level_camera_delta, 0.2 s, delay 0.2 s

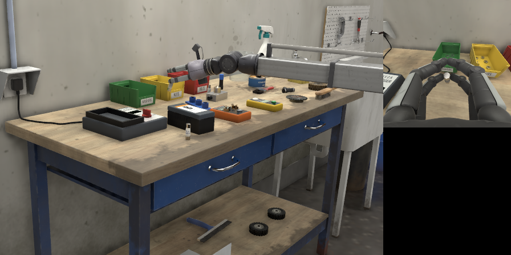R -59 319 1734, -83 30 47, 49 0 87, 0, tips 18 -6 146, 18 7 146, -18 12 146, -18 -14 147. Camera 453, 1 29 96, 100 -3 0

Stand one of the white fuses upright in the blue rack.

R558504578499508499500t500502499i500496498m500495498r500506498
